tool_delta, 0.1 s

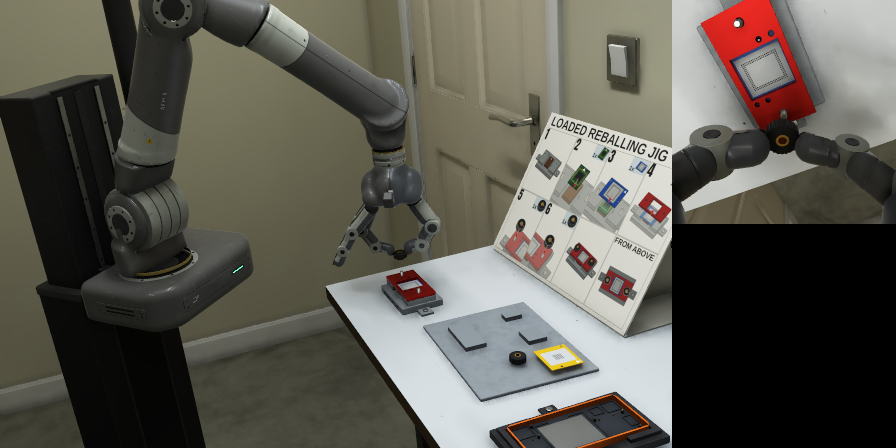R 49 564 1303, 0 100 0, -98 0 18, 17, tips 0 -22 157, 30 111 167, 0 18 160, -30 110 168. Base. Camera 644, -4 35 93, 99 13 0

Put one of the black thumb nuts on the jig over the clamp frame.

R500500511500500501497t500501500i500500500m500497499r500500500
